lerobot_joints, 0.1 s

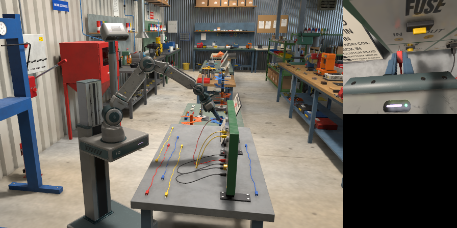R joints -60 33 -26 92 14 24 3, 579 422 233, 51 27 -81, 47 -88 0, 12. Torso joints 511. Base. Camera 1415 -1191 773, -58 77 -28, 80 60 0
{"j1.pos": -60.4, "j2.pos": 32.9, "j3.pos": -26.4, "j4.pos": 91.6, "j5.pos": 14.2, "j6.pos": 23.9, "j7.pos": 3.2, "grip.pos": 11, "t1.pos": 511.4, "forward.pos": 0.0, "left.pos": 0.0, "turn_left.pos": 0.0}

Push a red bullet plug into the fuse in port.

{"j1.pos": -59.5, "j2.pos": 34.0, "j3.pos": -25.9, "j4.pos": 89.9, "j5.pos": 14.4, "j6.pos": 23.7, "j7.pos": 3.0, "grip.pos": 0, "t1.pos": 511.4, "forward.pos": 0.0, "left.pos": 0.0, "turn_left.pos": 0.0}
